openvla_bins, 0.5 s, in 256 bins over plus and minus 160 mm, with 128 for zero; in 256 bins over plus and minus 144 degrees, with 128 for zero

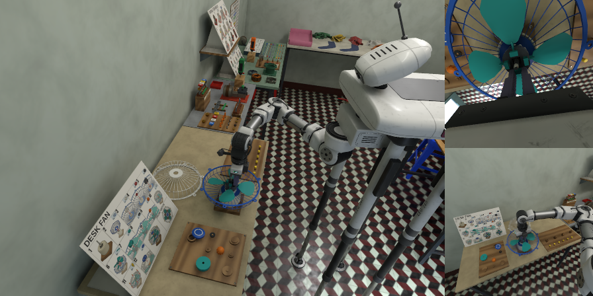R 62 150 1290, -5 79 61, 22 -58 78, 13. Base. Camera 1044, 5 -79 -61

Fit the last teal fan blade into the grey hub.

128 128 128 128 128 128 53 128 128 128
